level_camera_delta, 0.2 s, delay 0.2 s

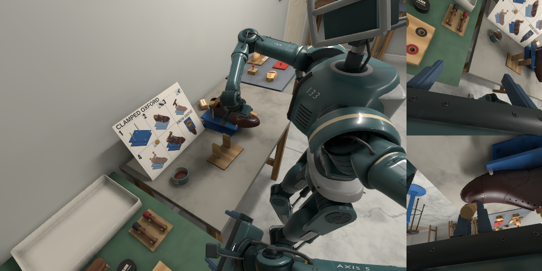R 136 627 821, 36 80 48, -81 0 59, 12. L -7 557 235, -43 68 59, 48 -38 79, 110. Base. Camera 1634, -6 66 74, 100 9 0

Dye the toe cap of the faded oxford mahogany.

R521508518500500500488 L500500500 B500500500
